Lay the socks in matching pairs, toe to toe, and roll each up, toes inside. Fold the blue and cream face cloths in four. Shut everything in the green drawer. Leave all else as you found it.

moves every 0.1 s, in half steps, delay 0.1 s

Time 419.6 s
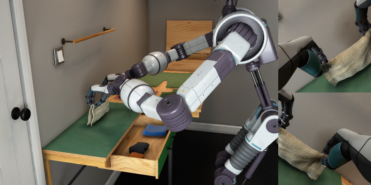C518 R445648699454589506412454511001t522548652i529571654m506568655e568599781 L433650650458589519581546463001t521453652i529431655m506433653e533613527

R533538491499500506500 L531538493503500505500
R531530491502500508500 L531530493504500507500
R533532491502500508500 L535532490504500507500
R535530490502500508500 L535530490504500507500t502484495
R535526490500500508500e521522501 L535526490501500506500
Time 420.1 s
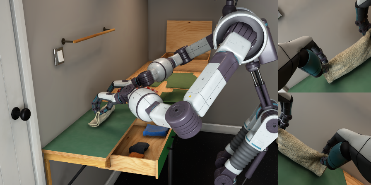C518 R454657696448585506415448510001t523548652i529571654m506568655e575608781 L441659648453585522577552464001t521453652i529431655m506433653e543621524

R537526490499500506500 L537526490501500506500i500513495
R537522490501500506500 L537524490504500507500
R541522489502502508500 L539524489504500507500
R541520489502500508500 L539520489501500506500e537512483
R539518489501500506500 L538518487501500506500e535508484
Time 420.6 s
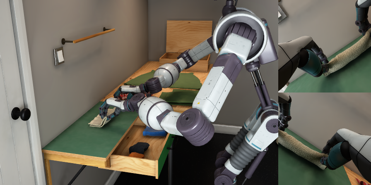C518 R463663694443582507419443510001t522548652i529571654m506568655e580613781 L450664646448582524574557466000t521453653i529431655m506433654e552625521

R535514492501500506500 L537514490503500505500e536510486
R531514491499500504500 L531514493503500505500
R525510492499500504500 L523508493
R518506496 L517506494500500502500m501505498
R510504498e500500502 L512504497
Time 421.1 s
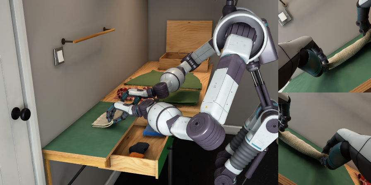C518 R472666691439579507421439510001t523549652i529571654m506568655e586617781 L459668643444579526572561467000t521453653i529431655m506433654e561628517

R504502499
Lm500505498
hold
hold
Rt501512496i500490497m500495497 Lt502486495i500512495m500504498
Rt500502499i500498499m500502499 Lt501496498i500503498m500497500
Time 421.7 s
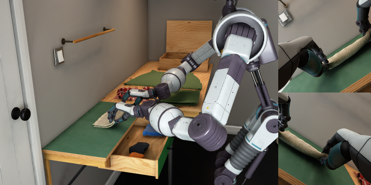C518 R473667691439579507422439510001t523549652i529571654m506568655e586617781 L461668643444579526571562467000t522453653i530431655m506433654e562628517

Rt499490501i500508500m500512500 Lt500509500i500491499m500487500
Rt499484501i500513500m500515500 Lt500515501i500485500m500484501
Rt499483501i500513500m500514500 Lt500517501i500485500m500486500
Rt500490500i500507500m500507500 Lt500510501
Rt500497500 Lt500503500i500498500m500498500
